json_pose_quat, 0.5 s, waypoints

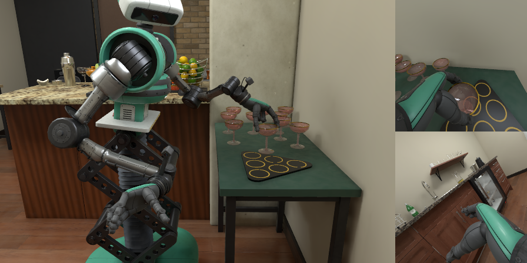R 119 -543 78, 31 -93 -20, -92 -34 17, 96, tips 15 -12 123, 21 106 124, 4 106 125, -13 107 122, -28 104 102. L 517 24 138, 24 -44 -86, -88 -47 0, 82, tips 15 2 125, 24 -95 126, 6 -96 125, -10 -42 56, -22 -41 51. Base. Camera 271 -1140 465, -3 96 -28, 100 3 -1
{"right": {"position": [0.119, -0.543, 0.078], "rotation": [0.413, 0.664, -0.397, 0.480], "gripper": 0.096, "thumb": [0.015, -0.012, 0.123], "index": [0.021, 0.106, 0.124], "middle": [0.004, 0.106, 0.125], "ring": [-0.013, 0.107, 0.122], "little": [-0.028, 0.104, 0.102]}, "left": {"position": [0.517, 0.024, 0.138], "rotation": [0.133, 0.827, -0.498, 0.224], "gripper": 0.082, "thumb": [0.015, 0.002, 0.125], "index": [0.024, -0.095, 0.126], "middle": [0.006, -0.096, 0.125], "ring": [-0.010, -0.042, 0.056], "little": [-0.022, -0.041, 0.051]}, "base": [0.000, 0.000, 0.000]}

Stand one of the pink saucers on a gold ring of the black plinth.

{"right": {"position": [0.119, -0.544, 0.077]}, "left": {"position": [0.478, -0.092, 0.146], "rotation": [0.152, 0.787, -0.560, 0.211], "gripper": 0.067, "thumb": [0.015, -0.013, 0.126], "index": [0.023, -0.085, 0.127], "middle": [0.006, -0.090, 0.125]}}
